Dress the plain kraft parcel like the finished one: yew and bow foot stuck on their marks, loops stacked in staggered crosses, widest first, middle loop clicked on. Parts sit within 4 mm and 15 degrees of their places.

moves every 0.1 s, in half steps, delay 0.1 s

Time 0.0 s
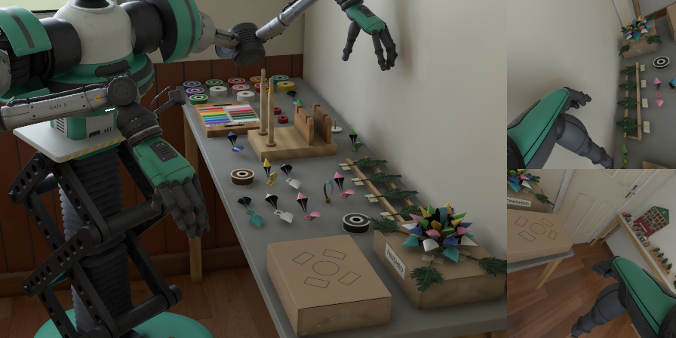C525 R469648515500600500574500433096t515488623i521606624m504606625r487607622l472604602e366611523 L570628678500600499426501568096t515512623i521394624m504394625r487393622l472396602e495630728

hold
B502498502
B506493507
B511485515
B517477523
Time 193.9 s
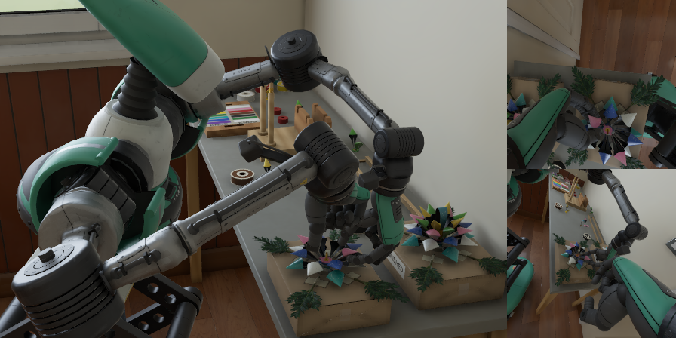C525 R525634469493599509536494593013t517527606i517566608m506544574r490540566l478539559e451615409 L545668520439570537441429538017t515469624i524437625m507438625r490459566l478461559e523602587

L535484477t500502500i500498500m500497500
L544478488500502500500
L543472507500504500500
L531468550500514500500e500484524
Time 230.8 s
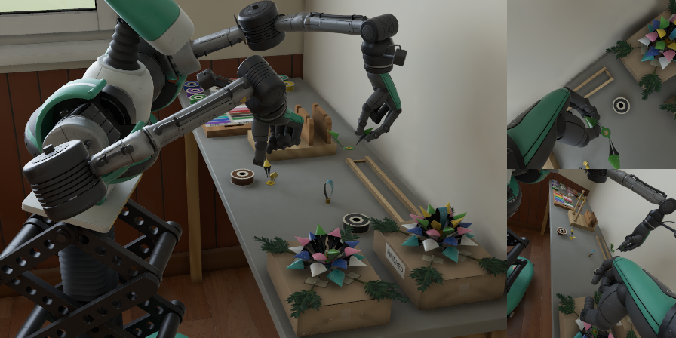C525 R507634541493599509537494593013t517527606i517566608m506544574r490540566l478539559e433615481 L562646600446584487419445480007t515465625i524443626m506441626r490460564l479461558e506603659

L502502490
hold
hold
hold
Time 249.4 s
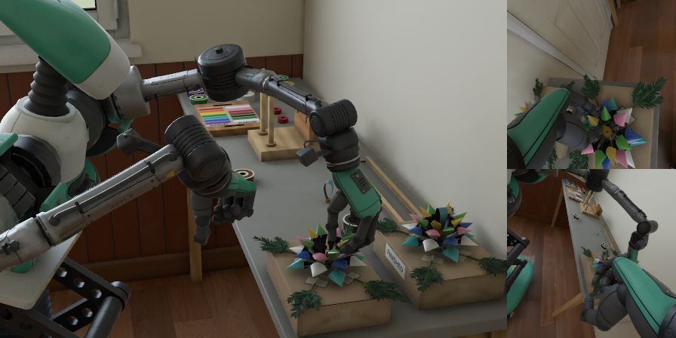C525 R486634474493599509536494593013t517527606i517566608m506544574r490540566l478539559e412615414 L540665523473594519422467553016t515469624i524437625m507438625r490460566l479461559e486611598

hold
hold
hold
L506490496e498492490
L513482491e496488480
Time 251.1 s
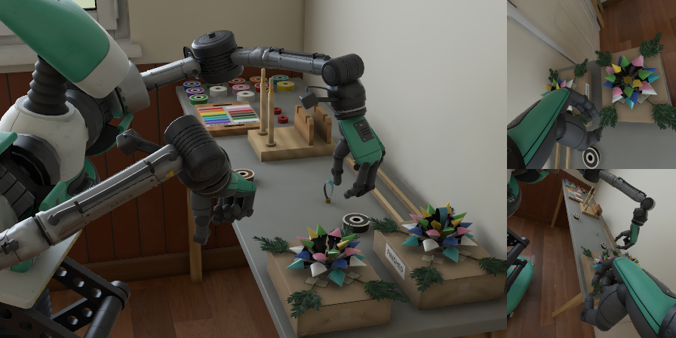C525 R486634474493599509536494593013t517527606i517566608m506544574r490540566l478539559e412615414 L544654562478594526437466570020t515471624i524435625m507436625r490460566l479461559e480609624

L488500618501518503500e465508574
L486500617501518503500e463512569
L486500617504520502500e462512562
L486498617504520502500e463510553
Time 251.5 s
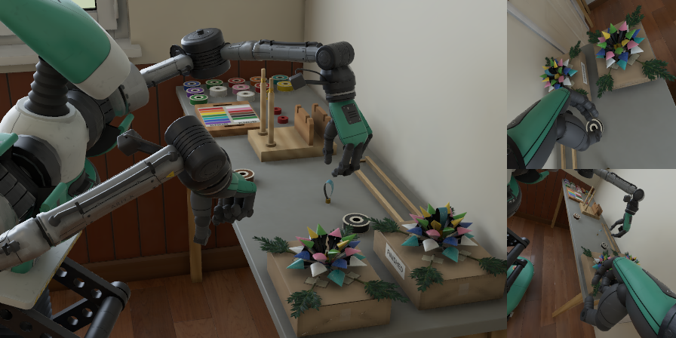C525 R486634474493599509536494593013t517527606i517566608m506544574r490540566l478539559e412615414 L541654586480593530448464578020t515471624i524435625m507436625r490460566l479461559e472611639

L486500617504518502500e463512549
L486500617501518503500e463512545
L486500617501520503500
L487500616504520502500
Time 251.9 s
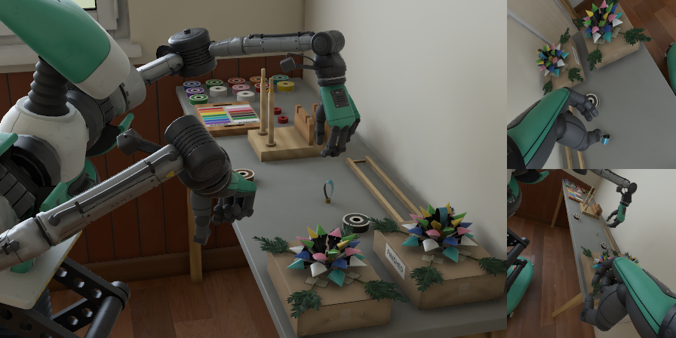C525 R486634474493599509536494593013t517527606i517566608m506544574r490540566l478539559e412615414 L539654611484593533460463584020t515471624i524435625m507436625r490460566l479461559e464614648

L488500609504518502500
L488498599502516501500
L490500582502512501500
L491500560502510501500
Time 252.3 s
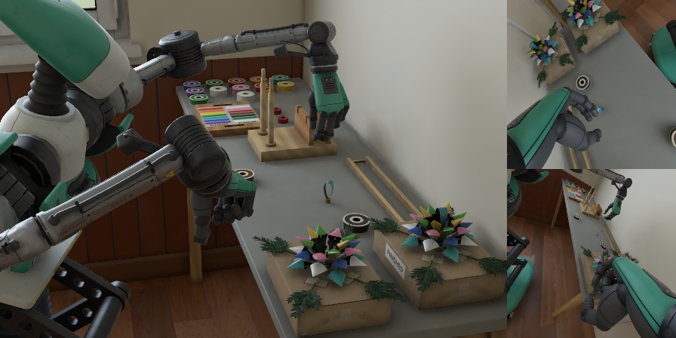C525 R486634474493599509536494593013t517527606i517566608m506544574r490540566l478539559e412615414 L536654632487592536470462587020t515471624i524435625m507436625r490460566l479461559e459616653

L495498533
hold
hold
hold
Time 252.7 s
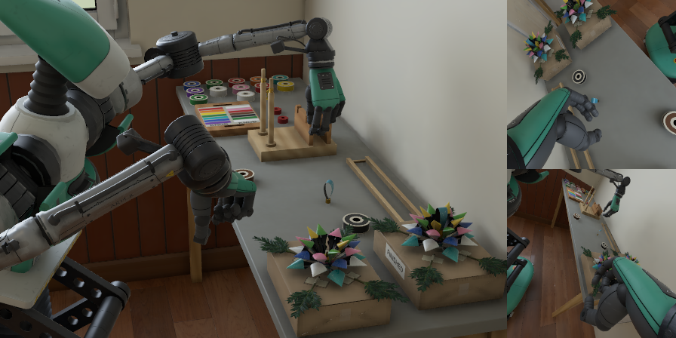C525 R486634474493599509536494593013t517527606i517566608m506544574r490540566l478539559e412615414 L536654636488592537472461588020t515471624i524435625m507436625r490460566l479461559e458617654

B500502500
B499506500
B497511500
B495518500
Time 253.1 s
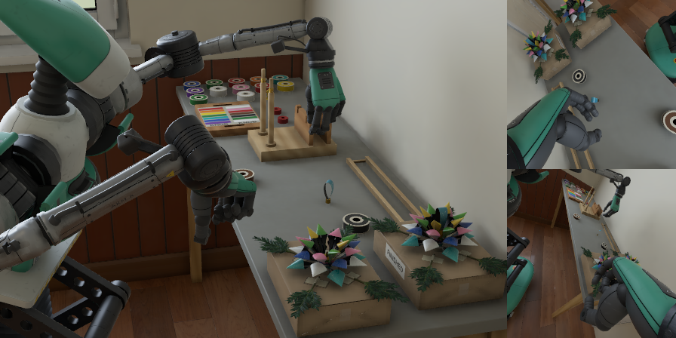C525 R486634476493599509536494593013t517527606i517566608m506544574r490540566l478539559e412615416 L536654638488592537472461588020t515471624i524435625m507436625r490460566l479461559e458617656

B494524500
B492530500
B491535500
B489540500
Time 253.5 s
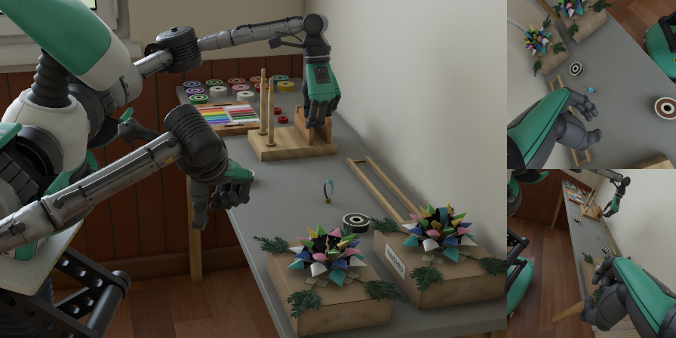C525 R484634489493599509536494593013t517527606i517566608m506544574r490540566l478539559e410615428 L534654650488592537472461588020t515471624i524435625m507436625r490460566l479461559e456617668

B489544500
B487548500
B487552500
B486555500
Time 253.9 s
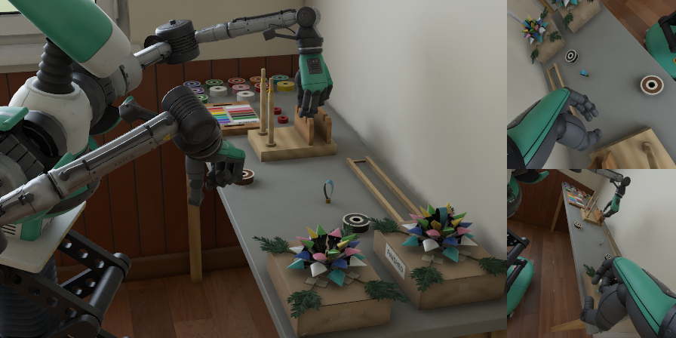C525 R481634509493599509536494593013t517527606i517566608m506544574r490540566l478539559e407615449 L531654671488592537472461588020t515471624i524435625m507436625r490460566l479461559e453617689

B485557500
B484558499
B485559499
B485560500
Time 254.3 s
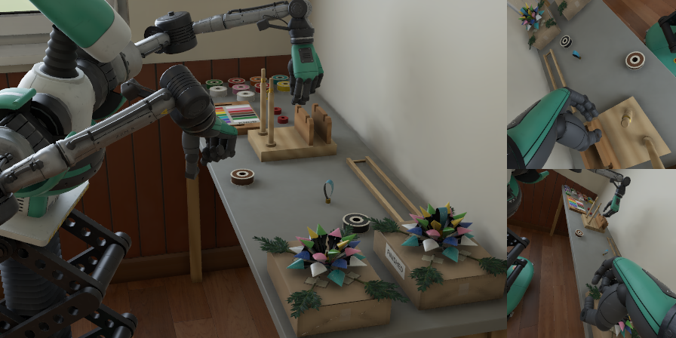C525 R478634531493599509536494593013t517527606i517566608m506544574r490540566l478539559e404615467 L528654692488592537472461588020t515471624i524435625m507436625r490460566l479461559e450617707

B484560500
B484558500
B485556500
B486554500
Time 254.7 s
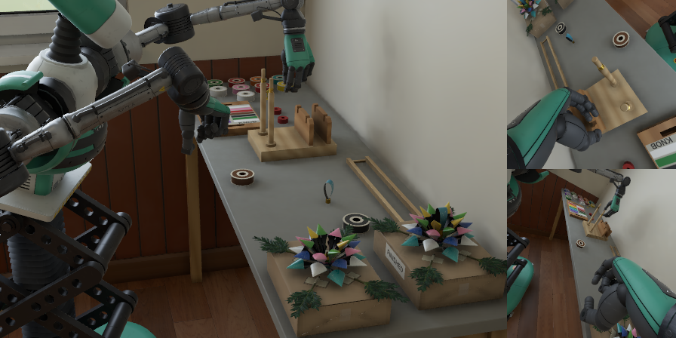C525 R473634559493599509536494593013t517527606i517566608m506544574r490540566l478539559e400615498 L523654721488592537472461588020t515471624i524435625m507436625r490460566l479461559e446617738

B487552500
B488548500
B489544500
B490539500
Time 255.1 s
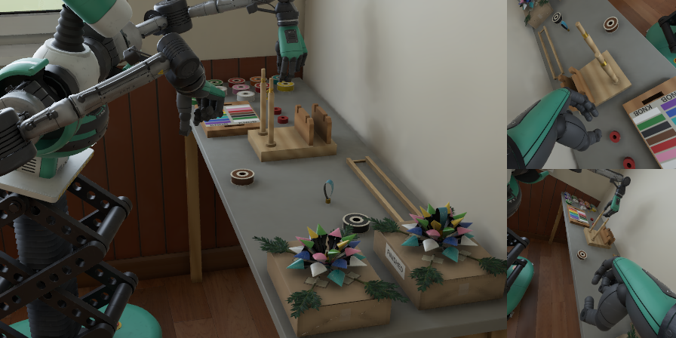C525 R471634580493599509536494593013t517527606i517566608m506544574r490540566l478539559e397615519 L521654742488592537472461588020t515471624i524435625m507436625r490460566l479461559e443617759

B491534500
B492529500
B494523499
B496517500
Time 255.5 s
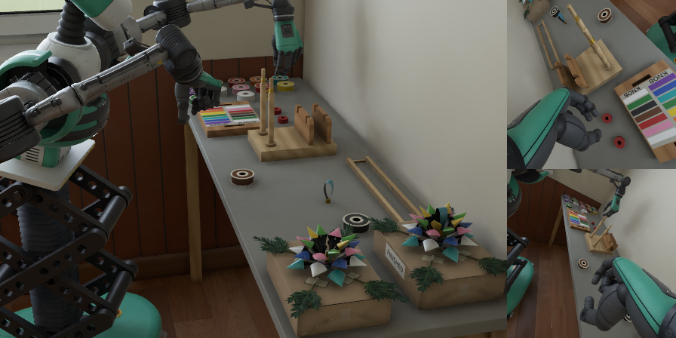C525 R468634593493599509536494593013t517527606i517566608m506544574r490540566l478539559e395615532 L519654755488592537472461588020t515471624i524435625m507436625r490460566l479461559e441617772

B497511500
hold
hold
hold
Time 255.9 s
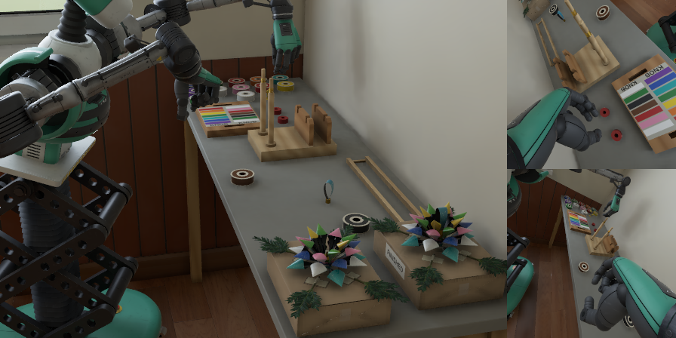C525 R468634596493599509536494593013t517527606i517566608m506544574r490540566l478539559e394615535 L518654757488592537472461588020t515471624i524435625m507436625r490460566l479461559e441617775

hold
hold
hold
hold
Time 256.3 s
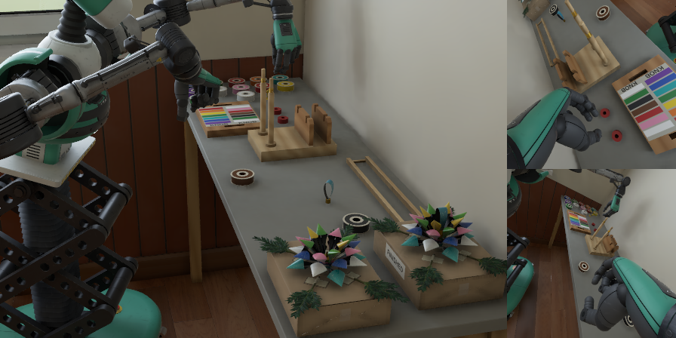C525 R468634595493599509536494593013t517527606i517566608m506544574r490540566l478539559e394615535 L518654757488592537472461588020t515471624i524435625m507436625r490460566l479461559e441617775

hold
L499510521
L496522547
L493532570
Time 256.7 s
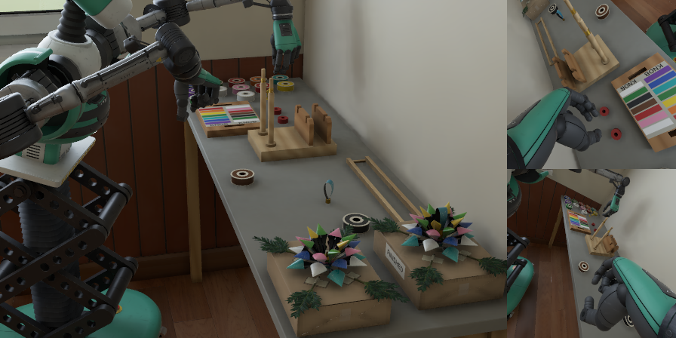C525 R468634595493599509536494593013t517527606i517566608m506544574r490540566l478539559e394615535 L518656762488592537472461588020t515471624i524435625m507436625r490460566l479461559e440618776

L494538583
L493544594
L492546596
L492546596500502500500
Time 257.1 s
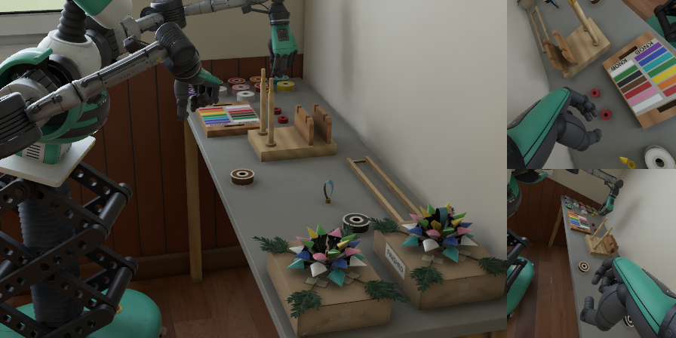C525 R468634595493599509536494593013t517527606i517566608m506544574r490540566l478539559e394615535 L516665780488592537472461588020t515471624i524435625m507436625r490460566l479461559e437621778

L493546590
L493542574
L495538557e512504494
L494532535
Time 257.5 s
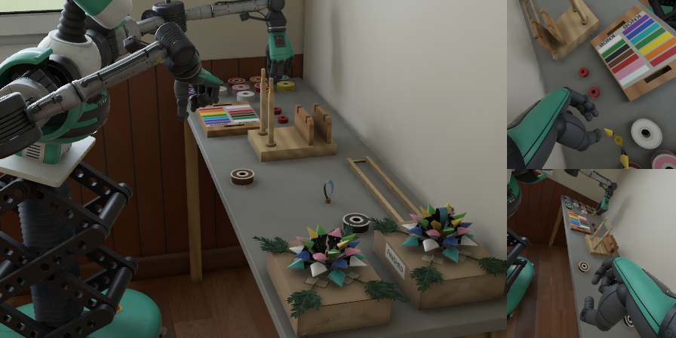C525 R468634595493599509536494593013t517527606i517566608m506544574r490540566l478539559e394615535 L515674796488592537473461588020t515471624i524435625m507436625r490460566l479461559e439623777

L496526518
L497516507
hold
hold
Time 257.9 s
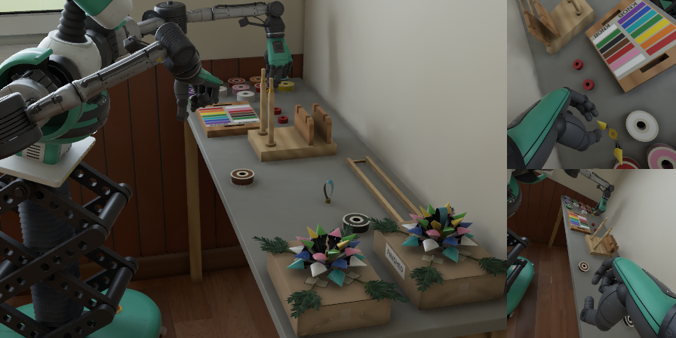C525 R468634595493599509536494593013t517527606i517566608m506544574r490540566l478539559e394615535 L514678799489592537473461588020t515471624i524435625m507436625r490460566l479461559e439624777

hold
L500514504
L498528510
L497534512
L497528512
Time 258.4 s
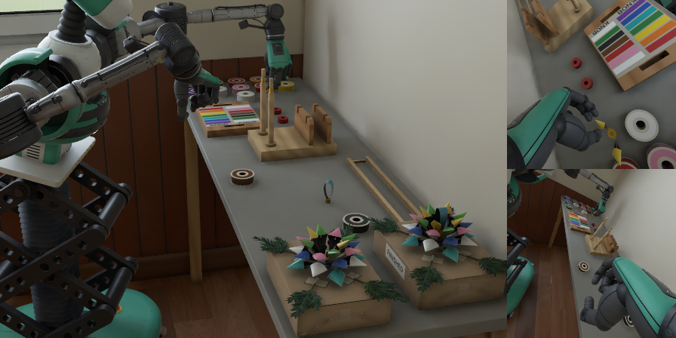C525 R468634595493599509536494593013t517527606i517566608m506544574r490540566l478539559e394615535 L514682800488592537473461588020t515471624i524435625m507436625r490460566l479461559e439626777

L498522510
L497516507
L498514504
L498512504500502500500
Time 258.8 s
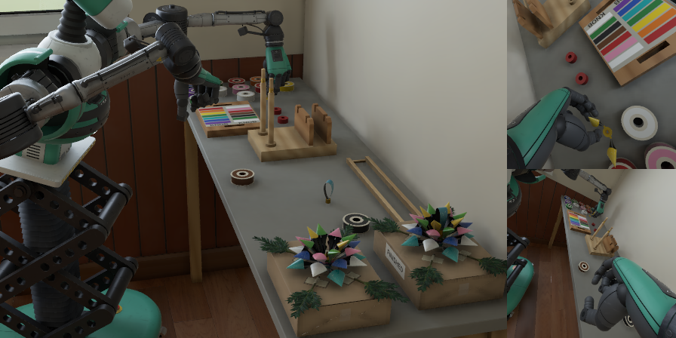C525 R468634595493599509536494593013t517527606i517566608m506544574r490540566l478539559e394615535 L514686802488592537473461588020t515471624i524435625m507436625r490460566l479461559e440627777

hold
hold
hold
Lt500494500i500505500m499505500
hold
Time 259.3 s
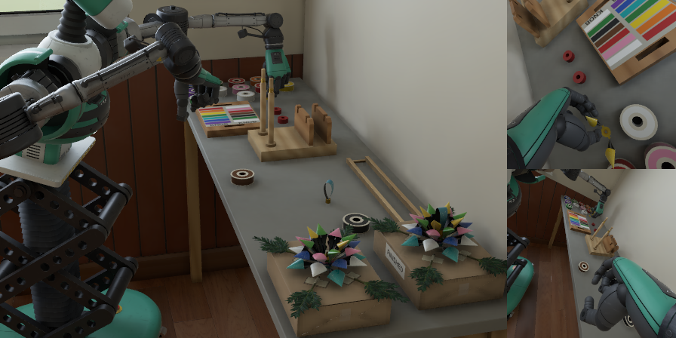C525 R468634595493599509536494593013t517527606i517566608m506544574r490540566l478539559e394615535 L514688803489592537473461588020t515471624i524435625m507436625r490460566l479461559e440628777

Lt500494500i500505500m500505500
Lt500495500i500506500m500505500
Lt500495500i500505500m500505500
Lt500499500i499506500m500506500
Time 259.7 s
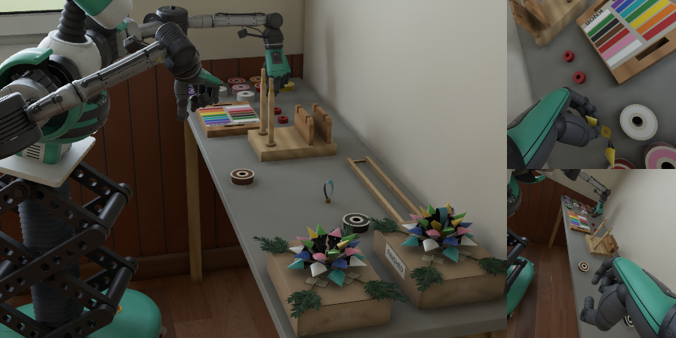C525 R468634595493599509536494593013t517527606i517566608m506544574r490540566l478539559e394615535 L514688803489592537473461588007t515464625i524442626m506442626r490460566l479461559e440628777

Lt501497499i499502499m500502499r500500499
Ll500500499
Lr500500498
Lt500496499l500500499
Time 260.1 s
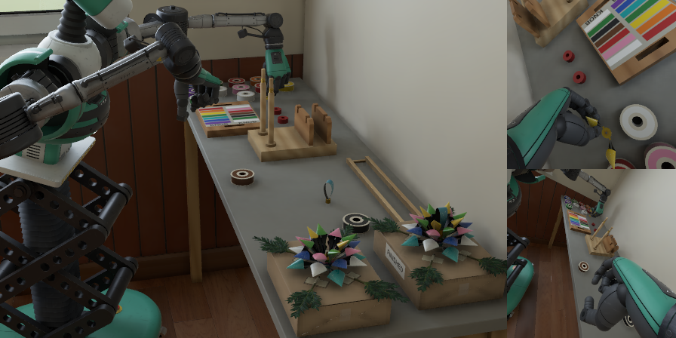C525 R468634595493599509536494593013t517527606i517566608m506544574r490540566l478539559e394615535 L513688803489592537473461588006t515465625i524443626m506443626r490460565l478461559e440628777

hold
hold
L500478500
L498456495500498500500
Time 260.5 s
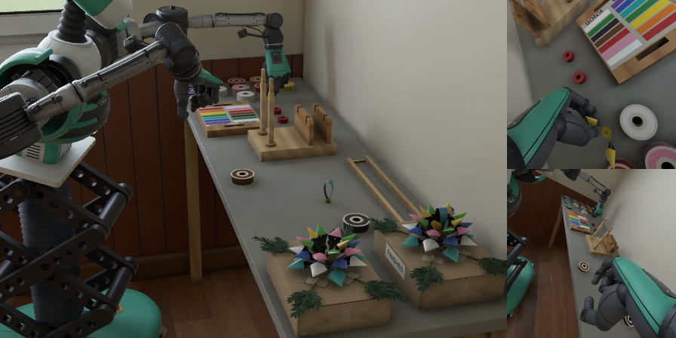C525 R468634595493599509536494593013t517527606i517566608m506544574r490540566l478539559e394615535 L513687803489592537473461588006t515464625i524443626m506443626r490460564l478461558e440627777

L493436477500492500500
L489426457502484501500
L486416440502470501500
L483410428500458500500
